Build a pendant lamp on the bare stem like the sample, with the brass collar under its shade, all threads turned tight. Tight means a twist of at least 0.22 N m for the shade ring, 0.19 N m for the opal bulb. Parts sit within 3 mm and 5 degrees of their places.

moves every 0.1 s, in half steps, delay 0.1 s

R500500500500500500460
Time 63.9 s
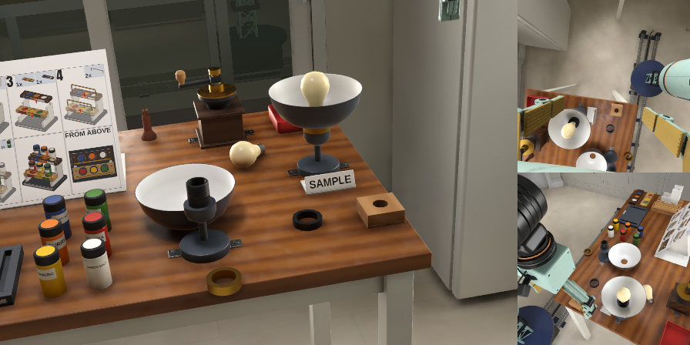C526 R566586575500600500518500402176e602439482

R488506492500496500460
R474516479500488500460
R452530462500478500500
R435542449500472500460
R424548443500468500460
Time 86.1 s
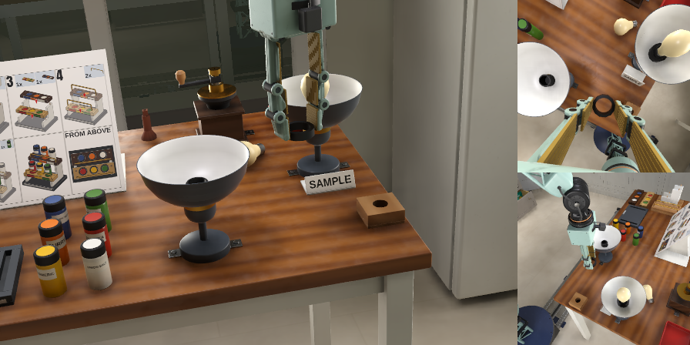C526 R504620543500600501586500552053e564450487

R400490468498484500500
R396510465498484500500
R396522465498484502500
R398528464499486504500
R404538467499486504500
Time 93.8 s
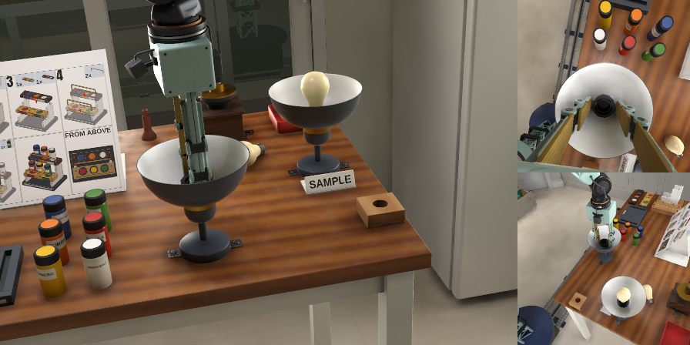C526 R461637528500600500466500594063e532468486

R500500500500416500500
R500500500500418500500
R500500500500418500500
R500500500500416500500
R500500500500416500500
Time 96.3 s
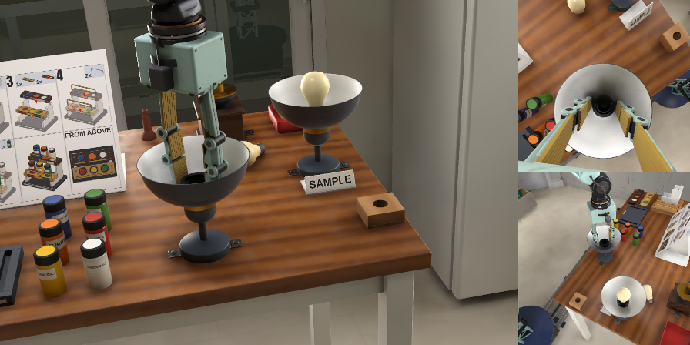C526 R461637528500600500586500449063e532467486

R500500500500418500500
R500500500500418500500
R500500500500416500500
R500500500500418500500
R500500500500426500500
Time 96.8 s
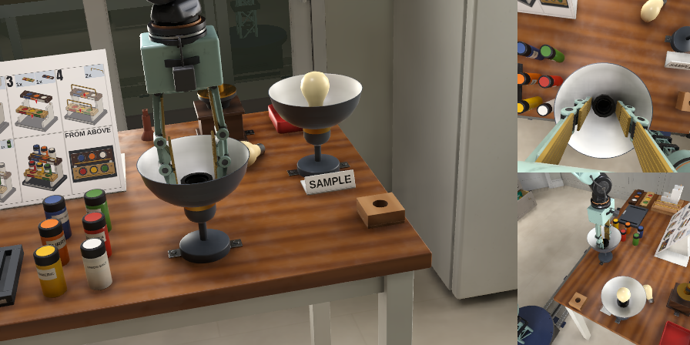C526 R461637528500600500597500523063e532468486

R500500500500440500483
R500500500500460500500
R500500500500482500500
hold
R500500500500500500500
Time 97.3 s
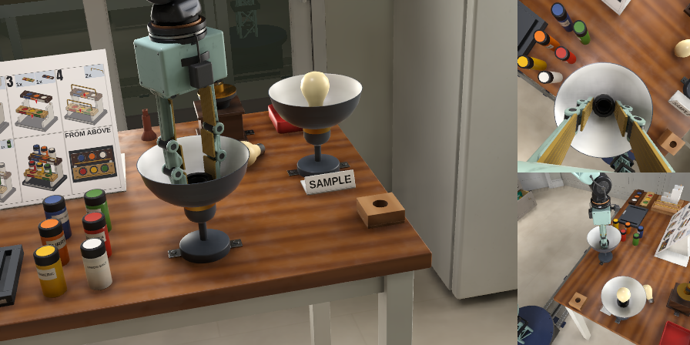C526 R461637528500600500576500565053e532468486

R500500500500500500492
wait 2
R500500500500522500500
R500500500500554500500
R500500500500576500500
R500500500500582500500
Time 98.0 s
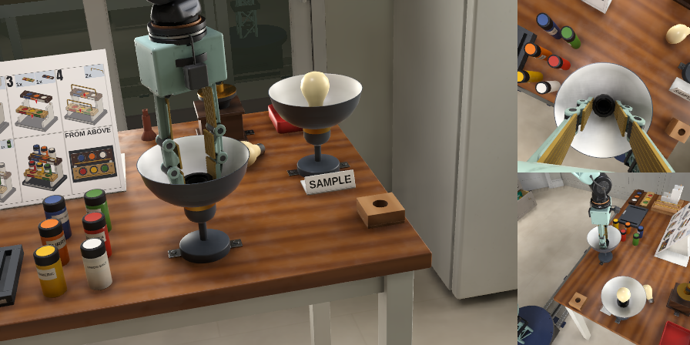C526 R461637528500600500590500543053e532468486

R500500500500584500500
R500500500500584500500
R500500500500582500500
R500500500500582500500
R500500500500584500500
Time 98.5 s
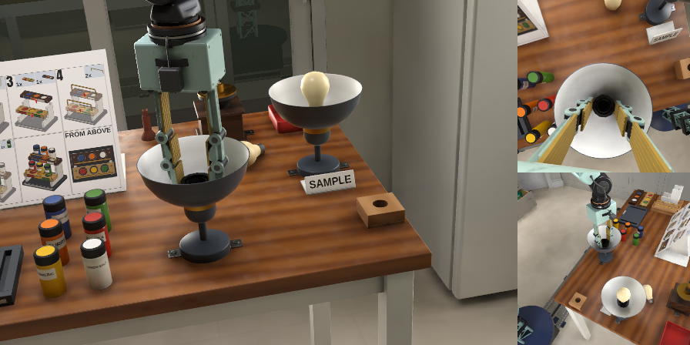C526 R461637528500600500595500469053e532468486

R500500500500584500500
R500500500500582500500
R500500500500582500500
R500500500500584500500
R502500500500584500500
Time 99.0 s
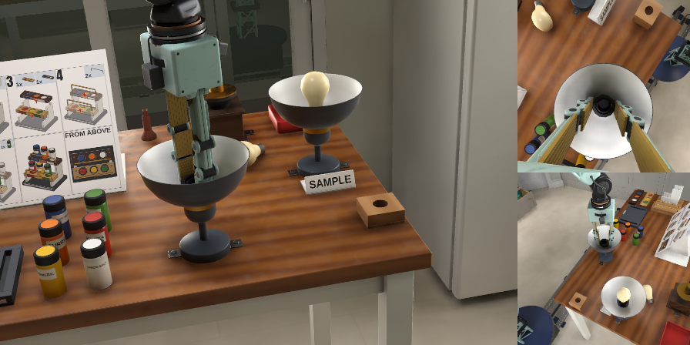C526 R461637528500600500547500412053e532468486

R502500500500582500500
R502500500500582500500
R500500500500584500500
R500500500500584500500
R500500500500582498500
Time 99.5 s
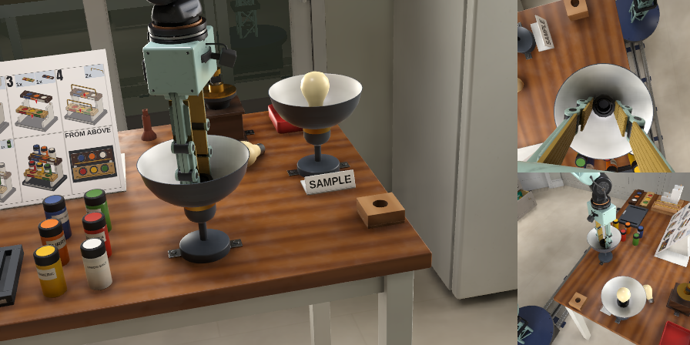C526 R461637528500600500472500404053e532468486

R502500500500582500500
R502500500500582500500
R502500498500584500500
R500500498500584498500
R500500498500584498500
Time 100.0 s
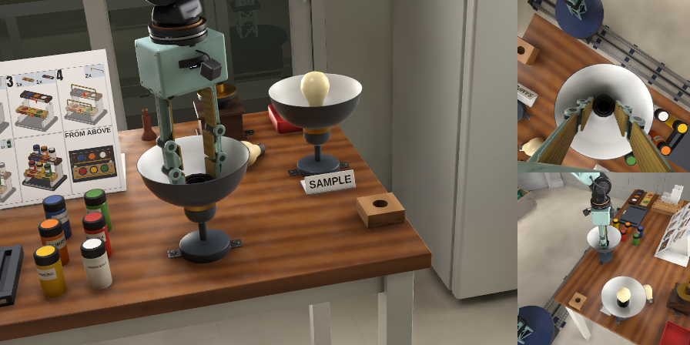C526 R461637528500600500413500450053e532468486

R500500498500582500500
R500500500498582500500
R500500500498582500500
R500500498498584500500
R500500498500584500500
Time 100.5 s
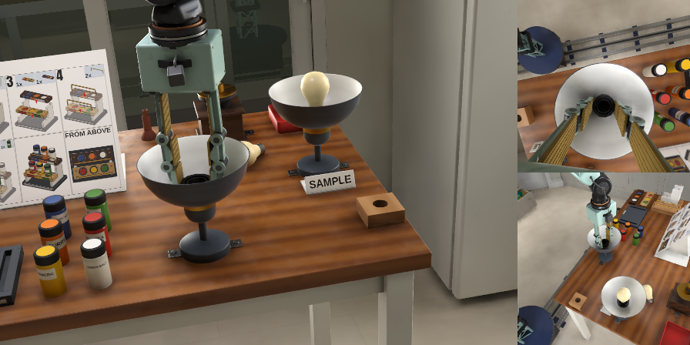C526 R461637528500600500403500524053e532468486

R500500498500584500500
R500500498500582500500
R500500498500582500500
R500500498498582500500
R500500500498584500500
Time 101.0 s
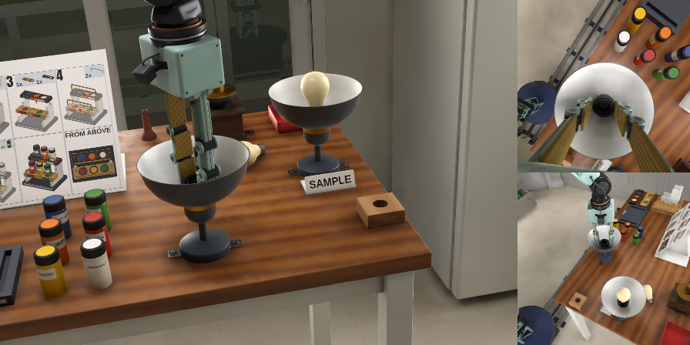C526 R461637528500600500447500585053e531468486

R500500500500584500500
R500500498500582500500
R500500498500578500500
R500500500498566500500
R500500500500548500510
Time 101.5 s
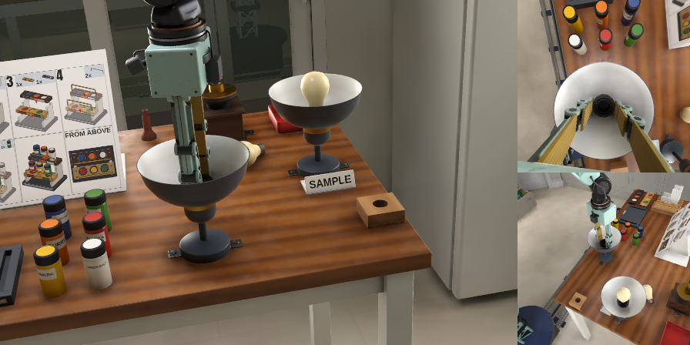C526 R461638528500600500518500598053e531468486

R500500500500526500500
R500500500498510500500
hold
R498500500500500500500
hold
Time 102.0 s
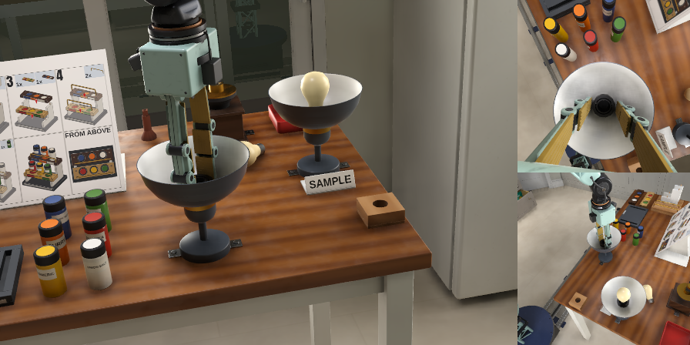C526 R461638528500600500535500594063e531468487

hold
hold
hold
R500500500500466500500
R500500500500432500500
R500500500500416500500
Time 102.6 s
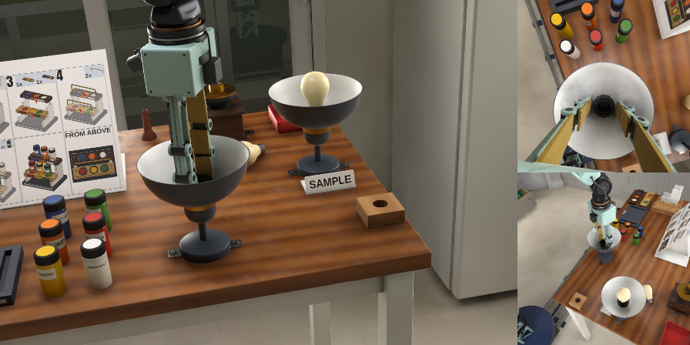C526 R461638528500600500519500598063e531468487

R500500500500416500500
R500500500500416500500
R500500500500416500500
R500500500500418500500
R500500500500418500500
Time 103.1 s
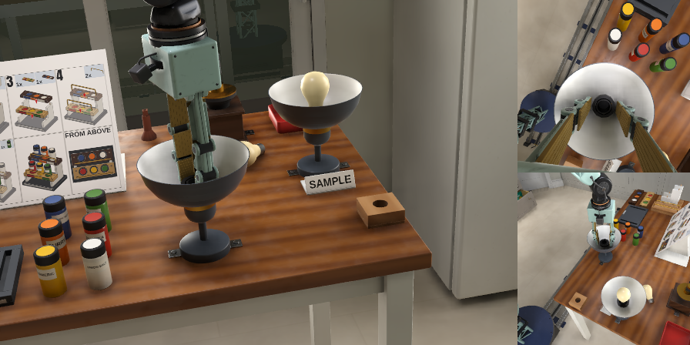C526 R461638528500600500445500584063e531468486

R500500500500418500500
R500500500500416500500
R500500500500416500500
R500500500500416500500
R500500500500416500500
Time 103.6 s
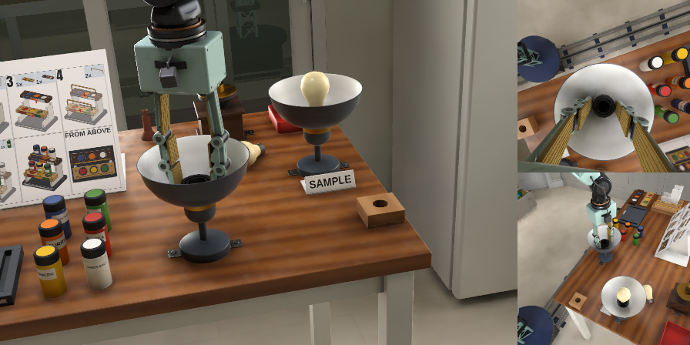C526 R461638528500600500402500522063e531468486

R500500500500416500500
R500500500500418500500
R500500500500418500500
R500500500500418500500
R500500500500418500500
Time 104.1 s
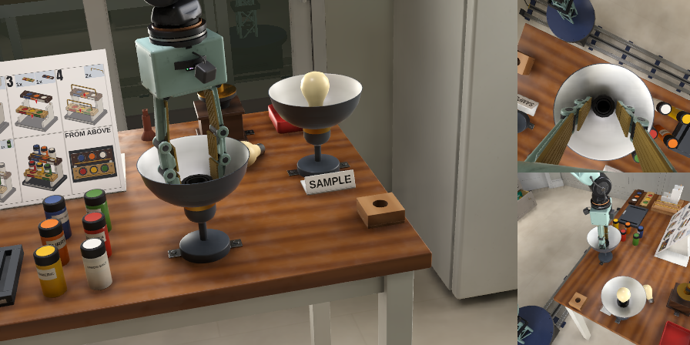C526 R461638528500600500415500448063e531468486

R500500500500416500500
R500500500500416500500
R500500500500416500500
R500500500500416500500
R500500500500416500500
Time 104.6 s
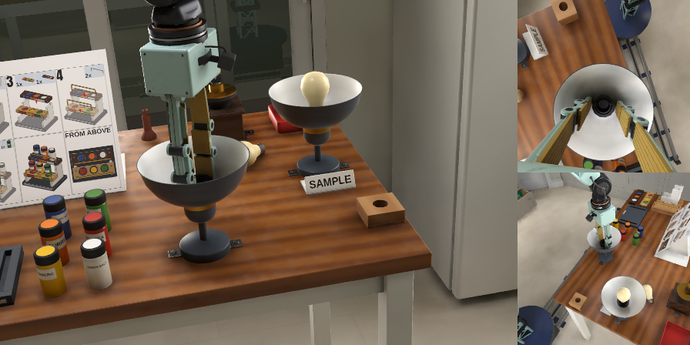C526 R461638528500600500475500403063e531468486

R500500500500418500500
R500500500500418500500
R500500500500418500500
R500500500502416500500
R500500500502416500500
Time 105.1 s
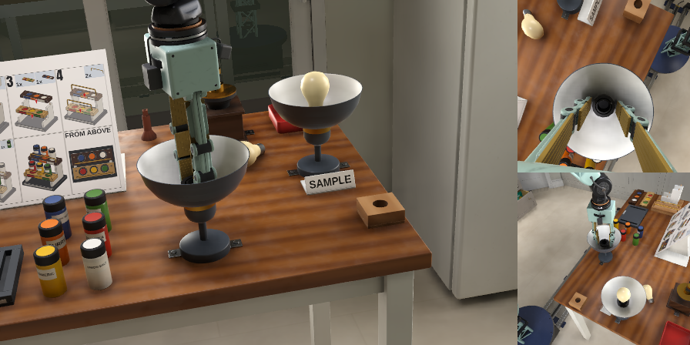C526 R461638528500600500549500413063e531468487

R500500500500416500500
R500500500500418500500
R500500500500418500500
R500500500500418500500
R500500502500416500500
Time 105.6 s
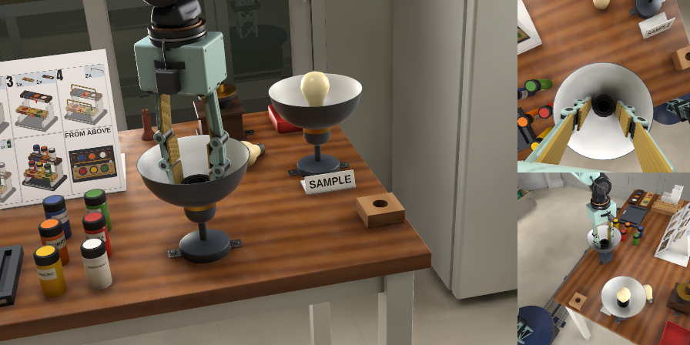C526 R461638528500600500596500472063e531468486

R500500500500416500500
R500500500500418500500
R500500500500418500500
R500500500500426500500
R500500500500440500482
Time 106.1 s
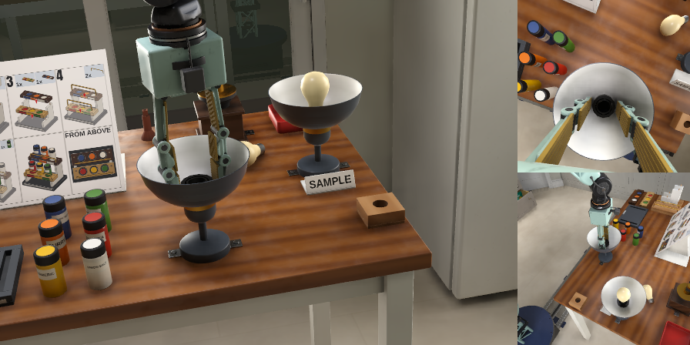C526 R461638528500600500589500546063e531468486

R500500500500460500500
R500500500500480500500
hold
hold
hold
hold
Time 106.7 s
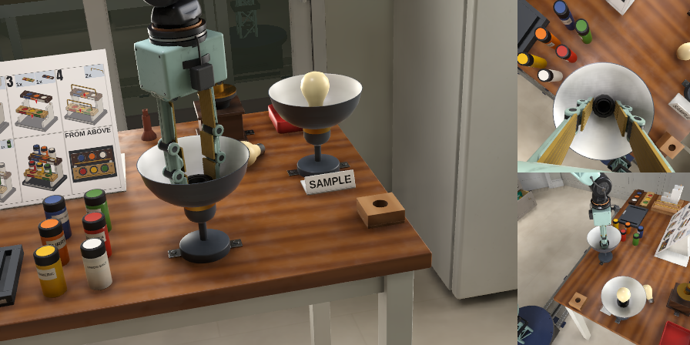C526 R461638528500600500574500567053e531468486

R500500500500534500500
R500500500500568500500
R500500500500584500500
R500500500500584500500
R500500500500584500500
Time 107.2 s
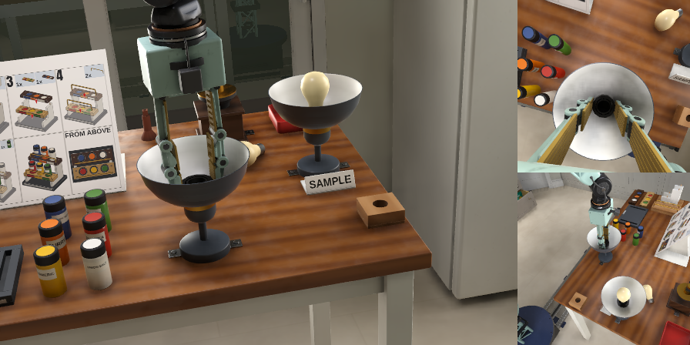C526 R461638528500600500597500525053e531468486

R500500500500582500500
R500500500500582500500
R500500500500584500500
R500500500500584500500
R500500500500584500500
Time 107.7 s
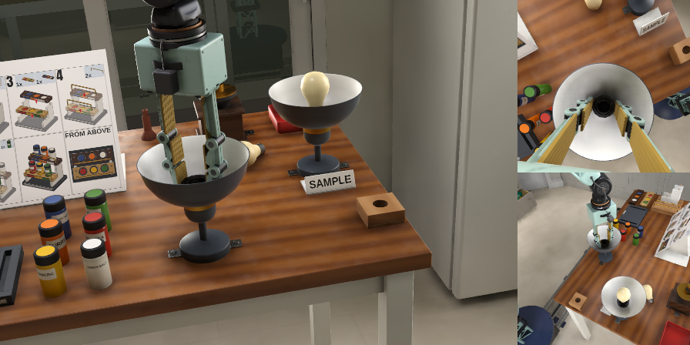C526 R461638528500600500587500451053e531468487

R500500500500584500500
R500500500500584500500
R500500500500582500500
R500500500500582500500
R500500500500584500500
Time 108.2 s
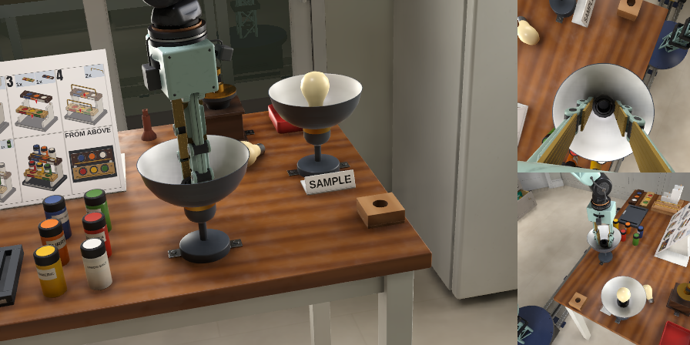C526 R461638528500600500529500404053e531468487

R500500500500584500500
R500500500500582500500
R500500500500584500500
R500500500500584500500
R500500500500584500500
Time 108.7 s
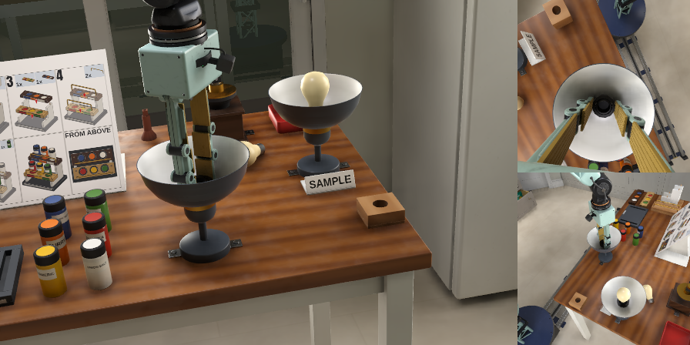C526 R461638528500600500453500412053e531468487

R500500500500582500500
R500500500500584500500
R500500500500584500500
R500500500500582500500
R500500500500582500500
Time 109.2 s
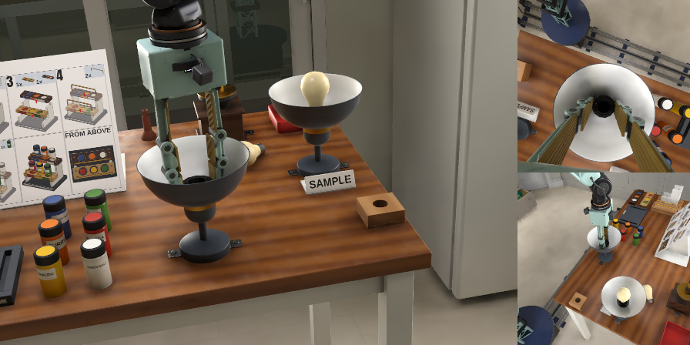C526 R461638528500600500405500469053e531468487

R500500500500584500500
R500500500500584500500
R500500500500584500500
R500500500500584500500
R500500500500582500500
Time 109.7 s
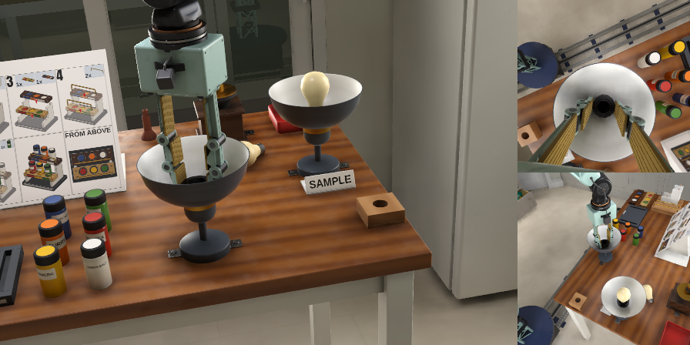C526 R461638528500600500410500544053e531468487

R500500500500582500500
R500500500500584500500
R500500500500584500500
R500500500500584500500
R500500500500582500500
